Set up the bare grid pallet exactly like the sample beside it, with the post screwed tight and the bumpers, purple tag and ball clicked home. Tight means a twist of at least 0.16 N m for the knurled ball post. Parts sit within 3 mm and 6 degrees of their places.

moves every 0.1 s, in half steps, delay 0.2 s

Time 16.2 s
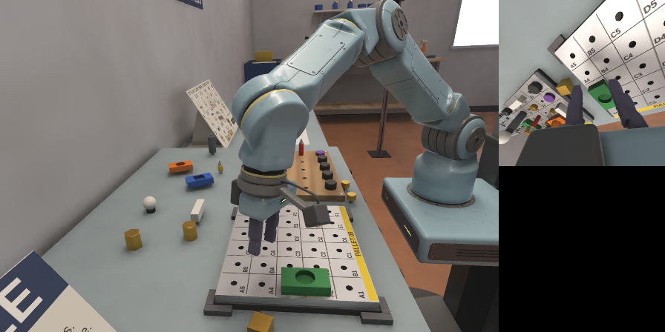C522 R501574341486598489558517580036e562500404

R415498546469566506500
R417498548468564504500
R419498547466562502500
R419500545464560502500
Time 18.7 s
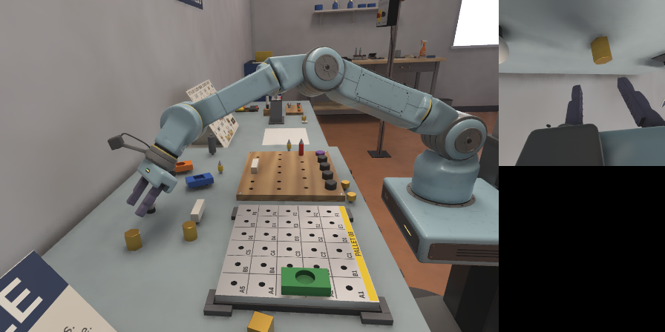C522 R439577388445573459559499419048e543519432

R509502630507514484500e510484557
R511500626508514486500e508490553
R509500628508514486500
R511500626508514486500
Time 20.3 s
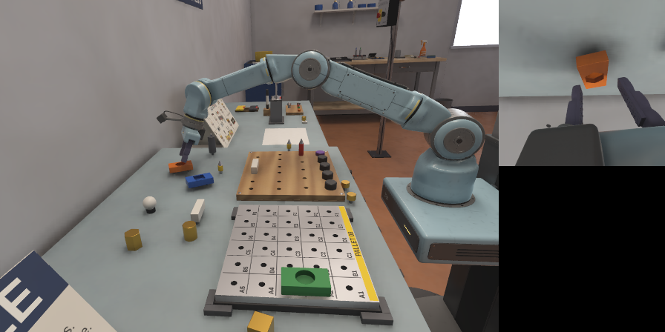C522 R446584473461591488530500405048e545521466

hold
R498512500
R498522500500498500500
R498524500
R500518500
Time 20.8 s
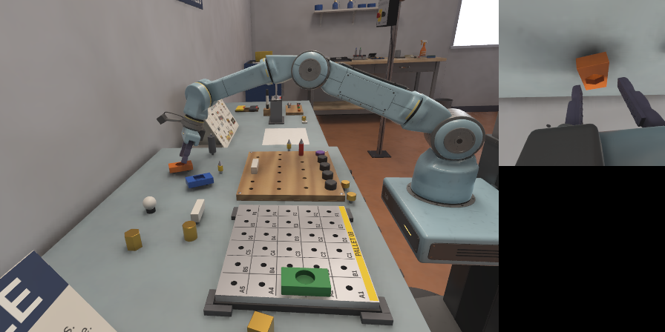C522 R446585473461591488530500405048e545521466

R500516500
R500518500
R500514498
R501508496
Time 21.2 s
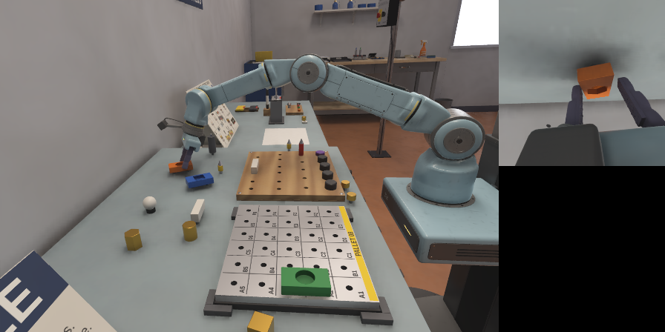C522 R446590473461591488531500405048e544523467

R501504496
hold
hold
R500500500500500500483
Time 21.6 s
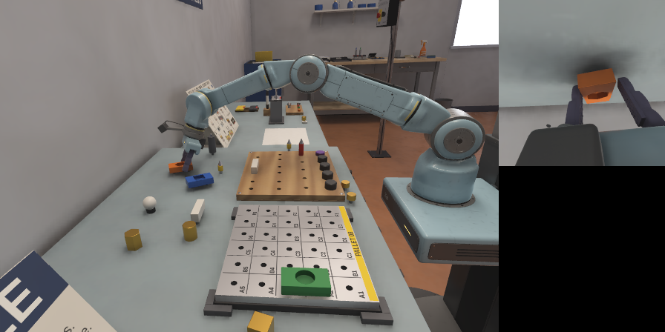C522 R446591473461591488530500405048e544524466

hold
hold
hold
hold
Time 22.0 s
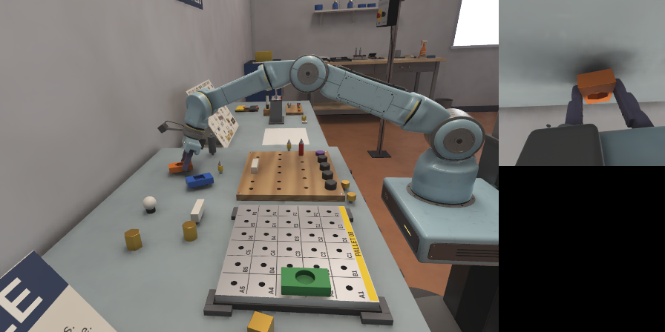C522 R446591473461591488530500405040e544524466

hold
hold
hold
R502484498
R505464493502498500500
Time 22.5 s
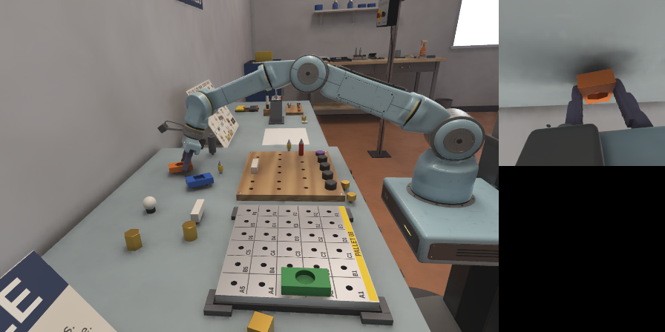C522 R446591473461591488531500405039e544524466

R522442474502490500500
R542432452502484498500
R563432432503476495500
R574446415503470493500
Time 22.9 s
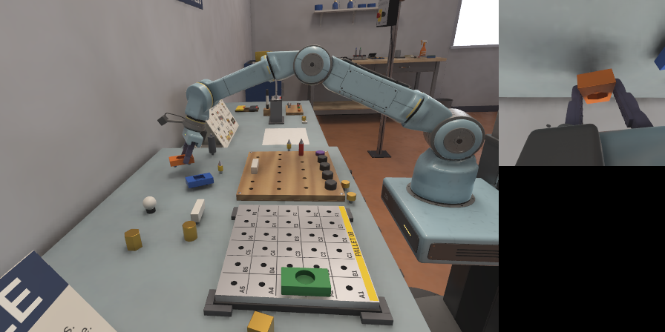C522 R449583469462592487535501406039e546518465

R575472409503468493500e549430481
R579492406503466495500
R579500408501466496500
R580500404499466496500
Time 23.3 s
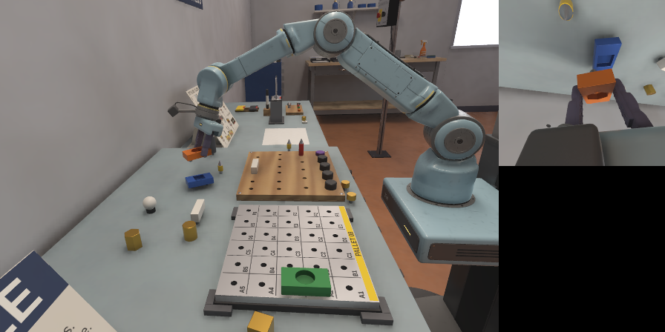C522 R465573451469593482555502417039e557499460

R578500404499466496500
R578502404499466496500
R577502407500468498500
R579500406498468498500e528472485
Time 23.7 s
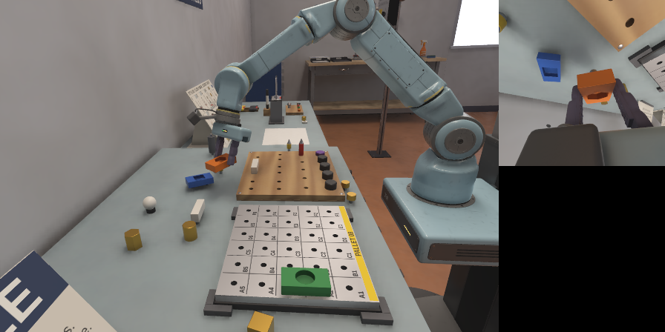C522 R482573430476594475575501434039e566489455

R579500406498466498500e526476487
R579500406498466498500e523480484
R580500402496466499500
R580500404496466501500
